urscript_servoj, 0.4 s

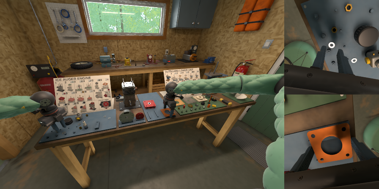R joints 112 65 -123 117 -88 75 -40, 667 -379 17, 0 -1 -100, -100 0 0, 91. L joints 105 65 -110 119 -88 81 -68, 661 352 47, 0 0 -100, 86 -51 0, 28. Torso joints 523. Base. Camera 148 -24 517, 84 -23 -50, -26 -97 0
servoj([1.9563, 1.1329, -2.1421, 2.0478, -1.5412, 1.3013, -0.6991]) # right
rq_move(43) # right
servoj([1.8314, 1.1407, -1.9281, 2.0761, -1.5405, 1.4084, -1.1875]) # left
rq_move(190) # left
set_torso([0.523])
set_base([0.000, 0.000, 0.0000])

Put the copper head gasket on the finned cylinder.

servoj([1.9770, 1.1337, -2.1363, 2.0498, -1.5227, 1.3204, -0.7018]) # right
rq_move(57) # right
set_base([0.000, 0.000, 0.0003])
